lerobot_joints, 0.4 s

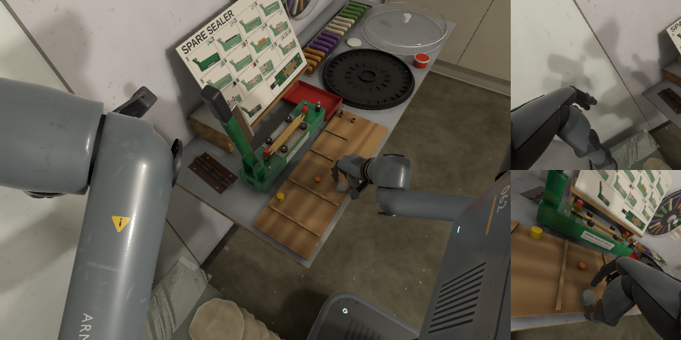R joints -38 22 -23 130 -26 -67 62, 335 -284 887, -1 0 -100, 83 -55 0, 22, tips 17 20 124, 26 73 125, 6 44 75, -13 40 66. L joints 65 63 -35 118 64 -97 58, 583 167 1311, 0 0 -100, -100 0 0, 96, tips 17 13 122, 29 -106 123, 6 -107 125, -18 -107 121. Torso joints 783. Base. Camera 265 214 1660, 34 -44 -83, -85 -53 -7
{"right_j1.pos": -37.8, "right_j2.pos": 22.2, "right_j3.pos": -22.8, "right_j4.pos": 129.6, "right_j5.pos": -25.9, "right_j6.pos": -66.6, "right_j7.pos": 61.9, "right_grip.pos": 23, "right_thumb_x.pos": 16.5, "right_thumb_y.pos": 19.9, "right_thumb_z.pos": 123.5, "right_index_x.pos": 25.9, "right_index_y.pos": 72.8, "right_index_z.pos": 125.0, "right_middle_x.pos": 5.6, "right_middle_y.pos": 43.8, "right_middle_z.pos": 74.5, "right_ring_x.pos": -13.1, "right_ring_y.pos": 40.5, "right_ring_z.pos": 66.3, "left_j1.pos": 65.0, "left_j2.pos": 63.1, "left_j3.pos": -35.0, "left_j4.pos": 117.7, "left_j5.pos": 64.4, "left_j6.pos": -96.8, "left_j7.pos": 58.5, "left_grip.pos": 100, "left_thumb_x.pos": 16.9, "left_thumb_y.pos": 12.7, "left_thumb_z.pos": 122.0, "left_index_x.pos": 29.1, "left_index_y.pos": -106.0, "left_index_z.pos": 123.5, "left_middle_x.pos": 5.6, "left_middle_y.pos": -106.9, "left_middle_z.pos": 124.6, "left_ring_x.pos": -18.0, "left_ring_y.pos": -107.0, "left_ring_z.pos": 121.0, "t1.pos": 783.0, "forward.pos": 0.0, "left.pos": 0.0, "turn_left.pos": 0.0}

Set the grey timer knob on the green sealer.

{"right_j1.pos": -37.7, "right_j2.pos": 21.9, "right_j3.pos": -22.8, "right_j4.pos": 127.5, "right_j5.pos": -26.5, "right_j6.pos": -64.9, "right_j7.pos": 62.7, "right_grip.pos": 18, "right_thumb_x.pos": 17.0, "right_thumb_y.pos": 24.4, "right_thumb_z.pos": 123.5, "right_index_x.pos": 25.4, "right_index_y.pos": 68.8, "right_index_z.pos": 125.0, "right_middle_x.pos": 5.6, "right_middle_y.pos": 43.9, "right_middle_z.pos": 74.7, "right_ring_x.pos": -13.3, "right_ring_y.pos": 40.5, "right_ring_z.pos": 65.5, "left_j1.pos": 65.0, "left_j2.pos": 63.1, "left_j3.pos": -34.9, "left_j4.pos": 117.7, "left_j5.pos": 64.4, "left_j6.pos": -96.8, "left_j7.pos": 58.5, "left_grip.pos": 100, "left_thumb_x.pos": 16.9, "left_thumb_y.pos": 12.7, "left_thumb_z.pos": 122.0, "left_index_x.pos": 29.1, "left_index_y.pos": -106.0, "left_index_z.pos": 123.5, "left_middle_x.pos": 5.6, "left_middle_y.pos": -106.9, "left_middle_z.pos": 124.6, "left_ring_x.pos": -18.0, "left_ring_y.pos": -107.0, "left_ring_z.pos": 121.0, "t1.pos": 783.0, "forward.pos": 0.0, "left.pos": -0.2, "turn_left.pos": 0.0}
